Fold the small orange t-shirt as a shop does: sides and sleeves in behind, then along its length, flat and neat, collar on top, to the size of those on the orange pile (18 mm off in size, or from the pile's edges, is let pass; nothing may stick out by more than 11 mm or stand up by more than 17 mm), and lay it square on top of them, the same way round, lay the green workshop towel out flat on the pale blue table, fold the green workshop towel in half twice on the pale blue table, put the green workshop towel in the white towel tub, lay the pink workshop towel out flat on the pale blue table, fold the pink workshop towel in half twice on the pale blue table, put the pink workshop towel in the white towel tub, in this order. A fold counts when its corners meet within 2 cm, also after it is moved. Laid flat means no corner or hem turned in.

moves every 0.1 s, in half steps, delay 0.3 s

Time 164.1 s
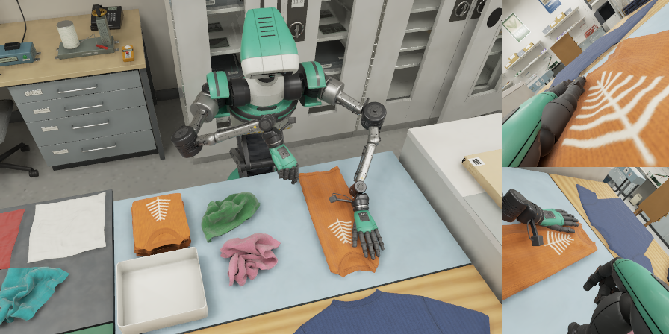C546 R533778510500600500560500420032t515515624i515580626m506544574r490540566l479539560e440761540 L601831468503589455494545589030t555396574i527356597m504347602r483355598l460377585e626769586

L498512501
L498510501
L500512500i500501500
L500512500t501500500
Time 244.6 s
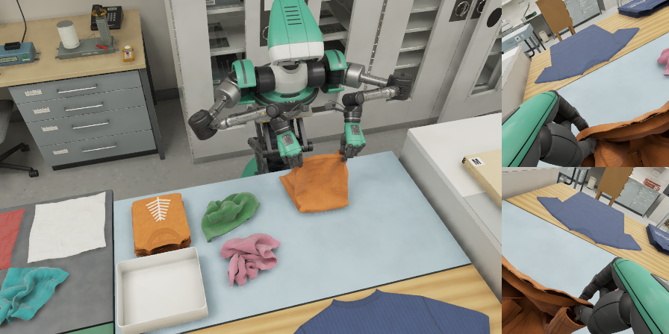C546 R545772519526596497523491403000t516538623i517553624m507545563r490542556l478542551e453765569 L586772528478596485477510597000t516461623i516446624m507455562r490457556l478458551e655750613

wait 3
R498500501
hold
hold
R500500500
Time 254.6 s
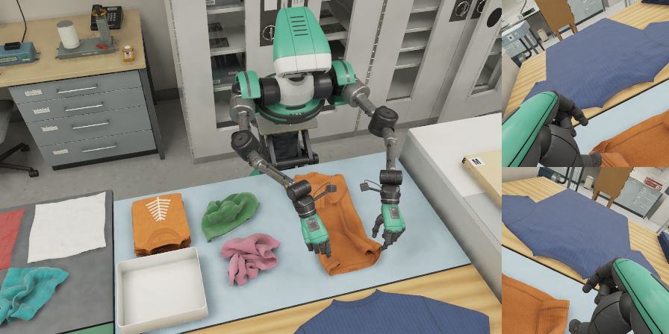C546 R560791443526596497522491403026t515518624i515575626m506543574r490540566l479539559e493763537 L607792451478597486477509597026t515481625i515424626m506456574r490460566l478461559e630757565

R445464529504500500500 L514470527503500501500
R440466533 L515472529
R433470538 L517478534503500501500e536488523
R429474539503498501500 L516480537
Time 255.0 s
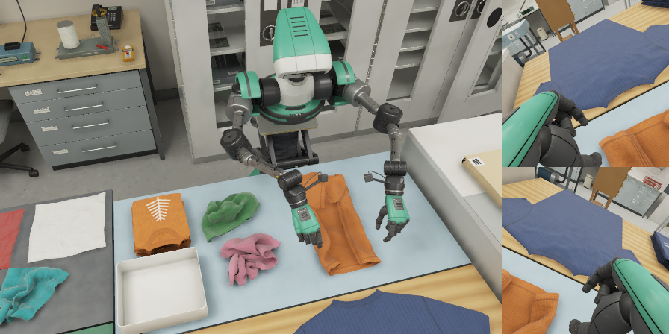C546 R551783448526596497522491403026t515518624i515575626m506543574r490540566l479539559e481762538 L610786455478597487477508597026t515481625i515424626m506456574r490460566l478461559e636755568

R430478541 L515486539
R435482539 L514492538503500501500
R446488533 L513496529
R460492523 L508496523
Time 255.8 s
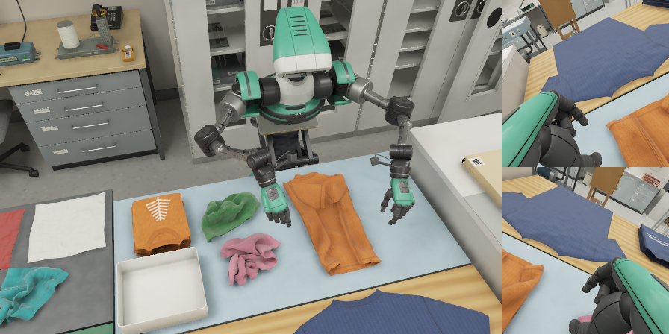C546 R528776461526597499522493403026t515518624i515575625m506543574r490540566l479539559e459764545 L615780468477597489477506597026t515481625i515424626m506456574r490460566l478461559e648754577

R500498500
hold
hold
R501498502
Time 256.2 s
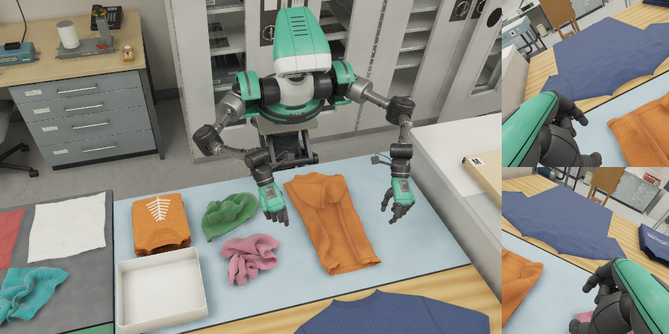C546 R527776461526597500523494403026t515518624i515575625m506543574r490540566l479539559e459764545 L615781468477597489477506597026t515481625i515424626m506456574r490460566l478461559e648754577

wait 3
B495500500
B483500500
R499496503 B467500500
R498490511500500500500 B454500500
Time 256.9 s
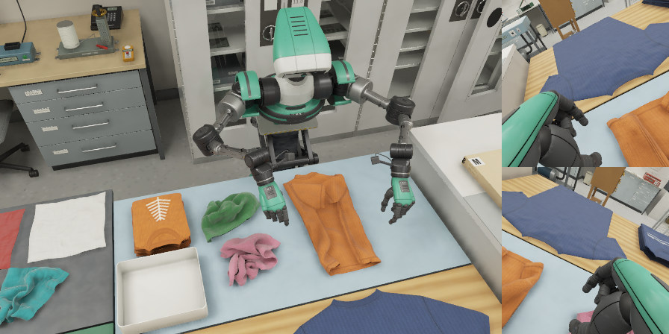C546 R527776461526597500523494403026t515518624i515575625m506543574r490540566l479539559e459764546 L615781468477597489477505597026t515481625i515424626m506456574r490460566l478461559e648754577

B449500500
B453500500
B467500499
hold
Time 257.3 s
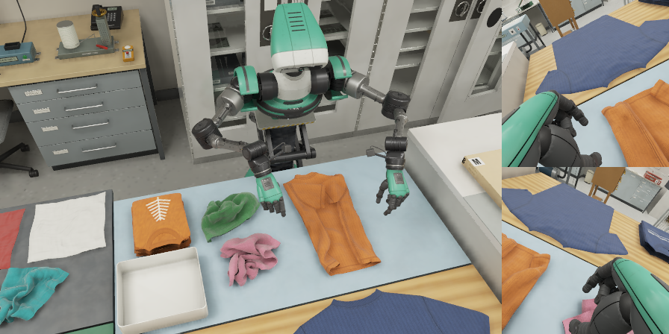C546 R524775478526597500523494403026t515518624i515576625m506543574r490540566l479539559e456764561 L612780484477597489477506597026t515481625i515424626m506456574r490460566l478461559e645754592

hold
hold
hold
hold
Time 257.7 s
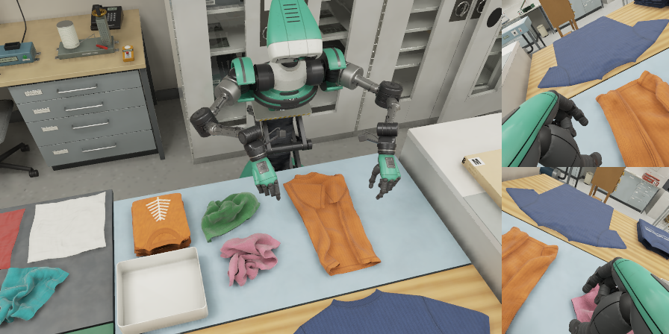C546 R522775486526597500522494403026t515518624i515576625m506543574r490540566l479539559e454764570 L610780493477597489477506597026t515481625i515424626m506456574r490460566l478461559e643754601

hold
hold
hold
hold
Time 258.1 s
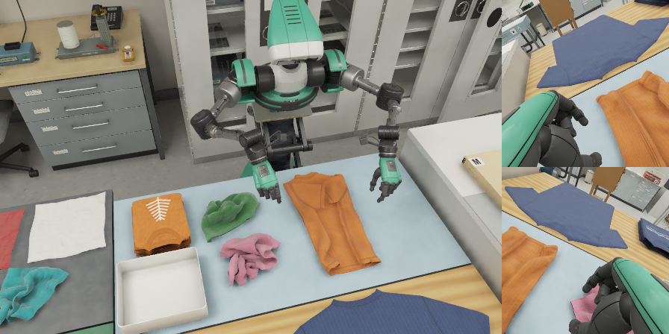C546 R522775486526597500522494403026t515518624i515576625m506543574r490540566l479539559e454764569 L610780492477597489477506597026t515481625i515424626m506456574r490460566l478461559e643754600

R500498500
R499498503
R503500508 L500498506
R511504517497500499500 L500500513497500499500i500501500
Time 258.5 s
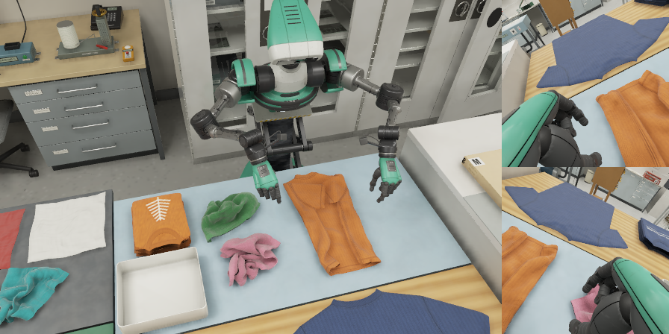C546 R522775485525597500522495403026t515518624i515576625m506543574r490540566l479539559e454764569 L610781492477597489477506597026t515481625i515424626m506456574r490460566l478461559e643754600

R519506529496500500500 L500502523496500500500
R528508541493500498500i500499500 L498502535494500500500
R534512551491500499500 L499502543493500498500
R538516556489500498500 L496502548493500498500
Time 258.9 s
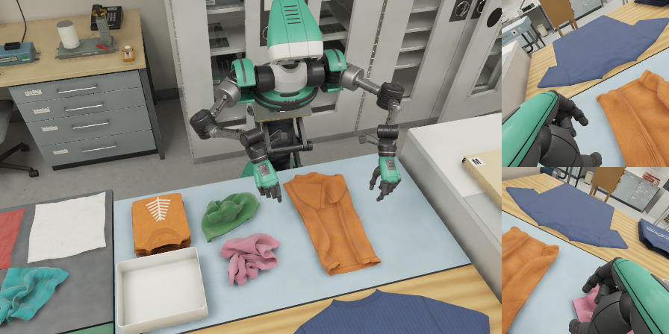C546 R524776488526597499522493403026t515518624i515576625m506543574r490540566l479539559e453765570 L610781494477597488477507597026t515482625i515425626m506456574r490460566l478461559e645755602

R539520558489500498500 L497504550492500496500
R539522558490500497500t500501500 L495506551493500498500t501499500
R539524558490500497500 L495508549493500498500
R539524558490500497500 L495508549491500499500t500499500
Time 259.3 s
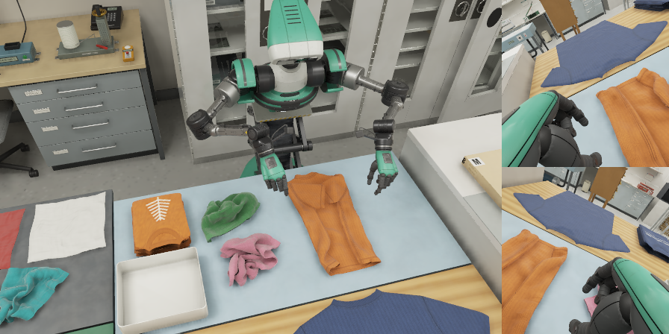C546 R531779499527596492522485404026t515518624i515575626m506543574r490540566l479539559e448769573 L610781503479596482477513596026t515482625i515425626m506456574r490460566l478461559e653756610

R536528557490498497500 L495508549490500497500
R535528555489498498500 L493508550493502498500i500501500e524500542
R535530555489500498500t500501500i499499500 L493508550493502498500
R535528555490500497500 L493510550493500498500
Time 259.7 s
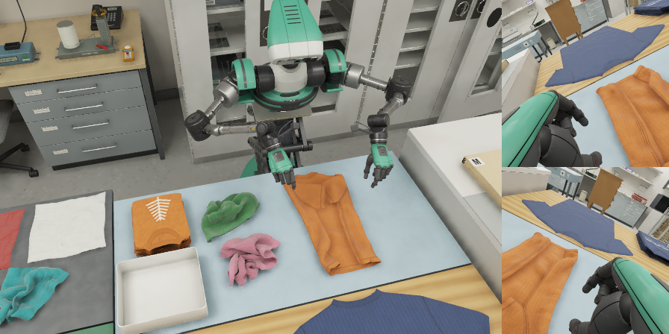C546 R539784510529594485522478405025t515519624i515575626m506543574r490540566l479539559e446772576 L609783513480595476477519595025t515481625i515425626m506456574r490460566l478461559e659758619

R535532553489498498500i500499500e500518504 L491514550490500497500
R534534551484498497500i500499500e498518505 L490516548488500496500t500499500i500501500
R532538552482498496500e499528509 L490518548485500495500
R532540552481496494500i500499500e502536512 L488520549483500495500
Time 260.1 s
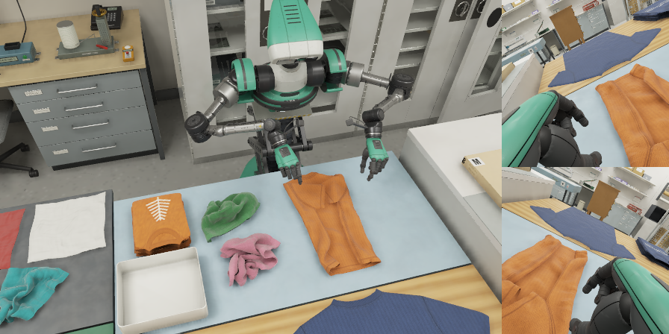C546 R546790521531592477522470407024t515520624i515574626m506543574r490540566l479539559e446776577 L607785522482594470478525594025t515481625i515426626m506456574r490460566l478461559e663759627

R529544551481496494500t500501500i500499500e503538514 L486524550483500495500
R529546549481496494500 L486528550484500497500
R528546547481496494500 L488528547484500497500
R526544542482496496500 L488526543486500497500
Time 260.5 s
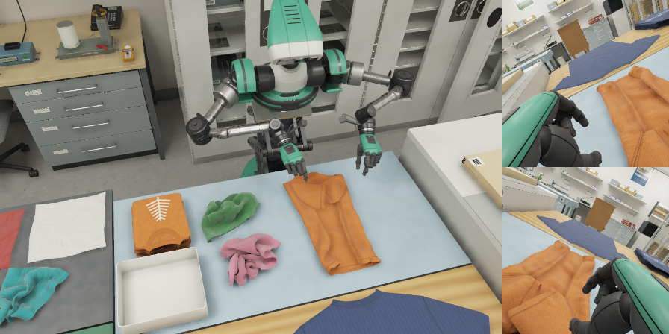C546 R553798530535588466523457413024t515520624i515574626m506543574r490540566l479539559e446782579 L605789532485590460479537591024t515480625i515426626m506456574r490460566l478461559e666761637

R521538535486496497500 L489522534488502496500
R513528525489498498500 L491516527490500497500
R508518516493498498500 L494512517
hold
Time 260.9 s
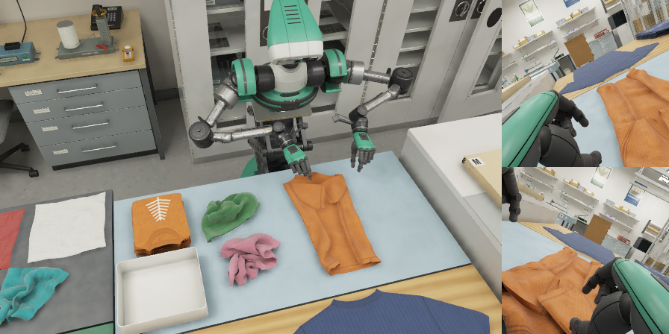C546 R558806539538582457524446419023t515521624i515574626m506543574r490540566l479539559e448790582 L603794540486586451480546586024t515480625i515426626m506456574r490460566l478461559e667763644

hold
hold
hold
hold
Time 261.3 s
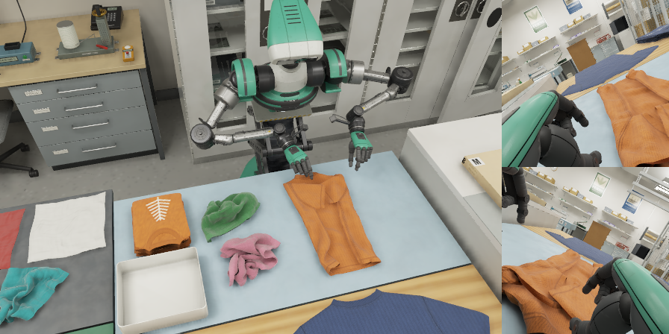C546 R559808541539580455524444421023t515521624i515574626m506543574r490540566l479539559e448793583 L602795542487585449480548585024t515480625i515426626m506456574r490460566l478461559e668764645

R500500500
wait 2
R502500499
R508498497502500499500 L509498501
R514496497504500500500 L517498500
R524494495510502503500 L530498500503500501500
R530492493512502504500t500501500i500498500 L537500501505500502500
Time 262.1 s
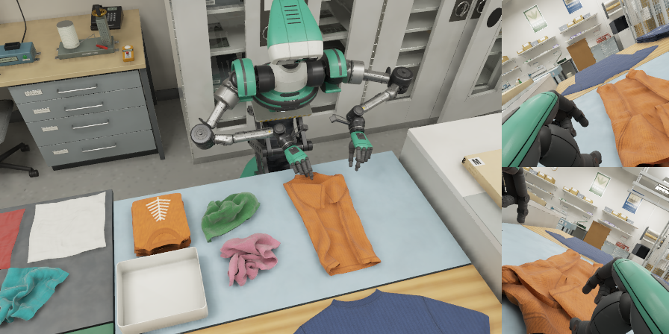C546 R559808540540580455524444421023t515521624i515574626m506543574r490540566l479539559e449793583 L603795542487585449480548585024t515480625i515426626m506456574r490460566l478461559e668764646

R536492493515502505500i500499500e545494471 L543498501505502502500
R538494492517502505500e547492470 L543498501504502500500
R538496494517500505500 L541498502504500500500
R536496493517500505500 L537500501507500502500
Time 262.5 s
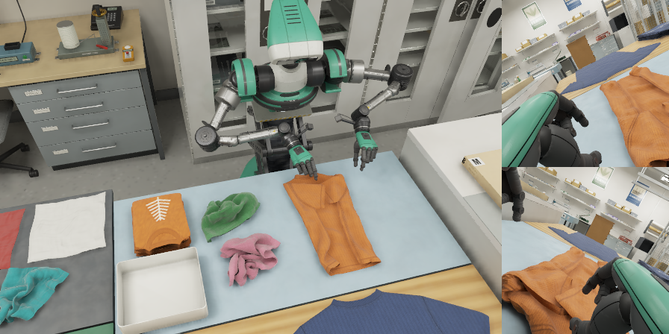C546 R565807539537584461524451416022t515521624i515573626m506543574r490540566l479539559e456793578 L609795542486586451480546587024t515480625i515426626m506456574r490460566l478461559e668762651

R534496494517502505500 L534498500507500502500
R535498496517502505500 L530498500505500502500
R533510498517500505500 L527498499
R532520499517500505500 L522498501503500501500
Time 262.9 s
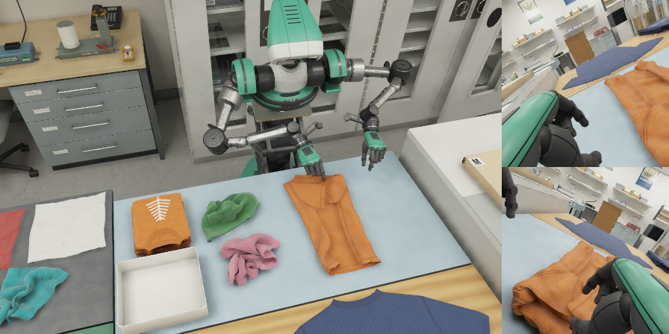C546 R572807538534589471525462411022t515521624i515573626m506543574r490540566l479539559e465792574 L617795542485588455480542589023t515480625i515426626m506456574r490460566l478461559e669760656

R525528497515500505500 L519500499
R518526496514500503500 L517500500503500501500
R508522493510500503500 L513500501502500499500
R504516492 L509498501
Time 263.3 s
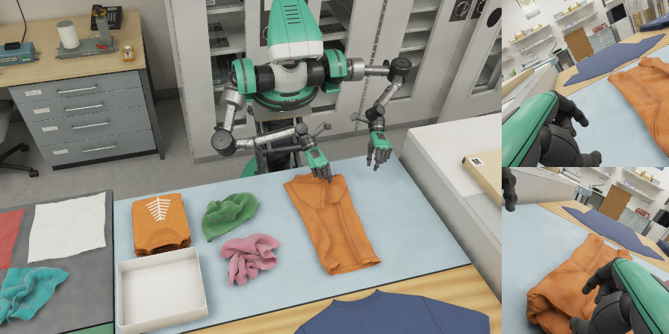C546 R578811538531593481526473407022t515521624i515573626m506543574r490540566l479539559e473793572 L622795542484589457479540589023t515480625i515426626m506456574r490460566l478461559e669759658

R500510496502500499500
hold
hold
hold
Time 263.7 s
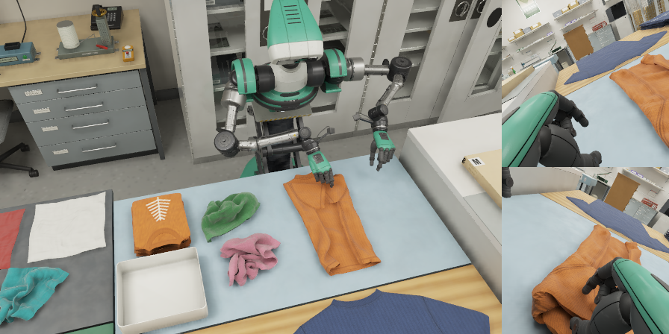C546 R580814537530594486526478406022t515521624i515573626m506543574r490540566l479539559e475793572 L624795542484589457479539590023t515480625i515426626m506456574r490460566l478461559e669759659

Rt500502500i500497500
Rt501508499i501492499m500500499r500500499
Rt501516496i502483496m500500497r500500497l500500498
Rt501519495i502482495m500500497l501500497
Rt501511497i501489497m500500497r500500497
Rt499489503i498511503m500500502r500500502l500500502
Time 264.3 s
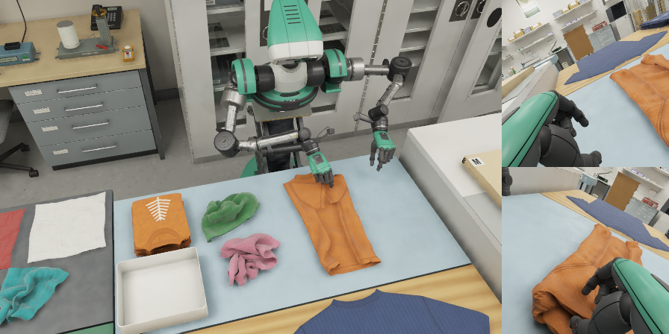C546 R580815537530594486526478406014t516526624i516567625m506543574r490540566l479539559e475794572 L624795542485589457479539590023t515480625i515426626m506456574r490460566l478461559e669759659

Rt499488504i498512504m500500503r500500503
Rt499491503r500500502l500500502
Rt500500501i499501501m500500501r500500501l500500501
Rt500507499i500496499
